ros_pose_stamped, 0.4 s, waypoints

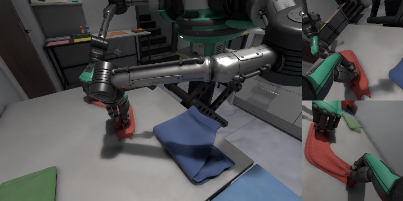R 536 -57 173, 0 0 -100, 77 64 0, 0, tips 15 42 124, 21 53 126, 4 49 125, -12 47 121, -28 49 109. L 474 150 171, 0 0 -100, 28 96 0, 0, tips 13 -40 125, 21 -50 126, 4 -51 126, -13 -47 122, -27 -49 109. Base. Camera 540 515 487, -34 -75 -57, -89 45 -5
right_pose: {position: {x: 0.5360, y: -0.0572, z: 0.1730}, orientation: {x: -0.424, y: -0.905, z: -0.001, w: 0.000}}
right_gripper: {position: 0.0000}
right_thumb: {thumb_x: 0.0149, thumb_y: 0.0423, thumb_z: 0.1242}
right_index: {index_x: 0.0213, index_y: 0.0525, index_z: 0.1262}
right_middle: {middle_x: 0.0038, middle_y: 0.0493, middle_z: 0.1253}
right_ring: {ring_x: -0.0125, ring_y: 0.0469, ring_z: 0.1212}
right_little: {little_x: -0.0278, little_y: 0.0485, little_z: 0.1094}
left_pose: {position: {x: 0.4743, y: 0.1504, z: 0.1709}, orientation: {x: 0.139, y: 0.990, z: 0.001, w: 0.001}}
left_gripper: {position: 0.0000}
left_thumb: {thumb_x: 0.0134, thumb_y: -0.0400, thumb_z: 0.1247}
left_index: {index_x: 0.0209, index_y: -0.0504, index_z: 0.1256}
left_middle: {middle_x: 0.0043, middle_y: -0.0511, middle_z: 0.1256}
left_ring: {ring_x: -0.0127, ring_y: -0.0466, ring_z: 0.1219}
left_little: {little_x: -0.0271, little_y: -0.0490, little_z: 0.1092}
base: {forward: 0.0000, left: 0.0000, turn_left: 0.000}

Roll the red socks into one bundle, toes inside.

right_pose: {position: {x: 0.5333, y: -0.0581, z: 0.1610}, orientation: {x: -0.425, y: -0.905, z: -0.001, w: 0.000}}
right_gripper: {position: 0.0001}
right_thumb: {thumb_x: 0.0196, thumb_y: 0.0741, thumb_z: 0.1076}
right_index: {index_x: 0.0189, index_y: 0.0326, index_z: 0.1170}
right_middle: {middle_x: 0.0047, middle_y: 0.0398, middle_z: 0.1199}
right_ring: {ring_x: -0.0125, ring_y: 0.0468, ring_z: 0.1212}
right_little: {little_x: -0.0277, little_y: 0.0485, little_z: 0.1094}
left_pose: {position: {x: 0.4725, y: 0.1513, z: 0.1609}, orientation: {x: 0.139, y: 0.990, z: 0.001, w: 0.001}}
left_thumb: {thumb_x: 0.0193, thumb_y: -0.0745, thumb_z: 0.1073}
left_index: {index_x: 0.0192, index_y: -0.0313, index_z: 0.1166}
left_middle: {middle_x: 0.0047, middle_y: -0.0428, middle_z: 0.1215}
left_ring: {ring_x: -0.0127, ring_y: -0.0470, ring_z: 0.1216}
left_little: {little_x: -0.0271, little_y: -0.0492, little_z: 0.1091}
base: {forward: 0.0003, left: -0.0003, turn_left: 0.001}
